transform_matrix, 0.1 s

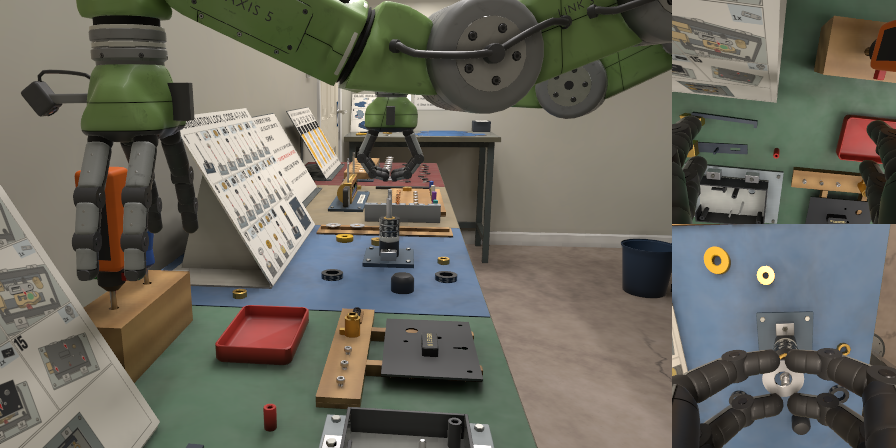R 439 -161 143, 1 -1 -100, -88 -47 -1, 3, tips 19 -10 131, 18 9 131, -18 10 131, -18 -9 131. L 344 436 178, 0 0 -100, 54 -84 0, 126, tips 18 74 147, 18 -74 147, -18 -74 147, -18 74 147. Base. Camera -80 744 306, 56 -80 -23, -82 -58 -1
right matrix: 0.472 -0.882 0.012 0.439 -0.882 -0.472 -0.007 -0.161 0.011 -0.007 -1.000 0.143; gripper: 0.003; thumb: 0.019 -0.010 0.131; index: 0.018 0.009 0.131; middle: -0.018 0.010 0.131; ring: -0.018 -0.009 0.131
left matrix: 0.839 0.544 -0.002 0.344 0.544 -0.839 0.000 0.436 -0.002 -0.001 -1.000 0.178; gripper: 0.126; thumb: 0.018 0.074 0.147; index: 0.018 -0.074 0.147; middle: -0.018 -0.074 0.147; ring: -0.018 0.074 0.147
base: 0.000 0.000 0.000

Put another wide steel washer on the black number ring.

right matrix: 0.471 -0.882 0.001 0.430 -0.882 -0.471 -0.001 -0.146 0.001 -0.001 -1.000 0.144; gripper: 0.000; thumb: 0.019 -0.008 0.129; index: 0.018 0.004 0.129; middle: -0.018 0.006 0.128; ring: -0.018 -0.003 0.129
left matrix: 0.839 0.543 -0.001 0.344 0.543 -0.839 -0.001 0.435 -0.002 0.000 -1.000 0.178
